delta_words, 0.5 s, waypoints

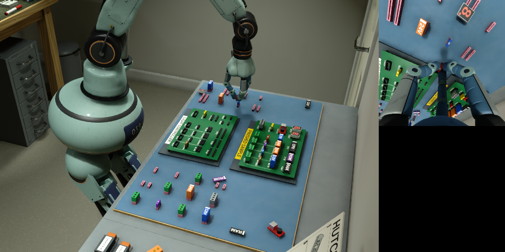R 171 746 1277, -1 100 1, 94 1 -35, 4, tips 0 -12 147, 7 5 146, -8 6 146. Base. Camera 1684, 0 56 83, 100 -1 0

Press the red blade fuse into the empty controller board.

R left 89 down 1 near 83 tipleft 1 close 4t500507497i498494498m501496499 B500500500
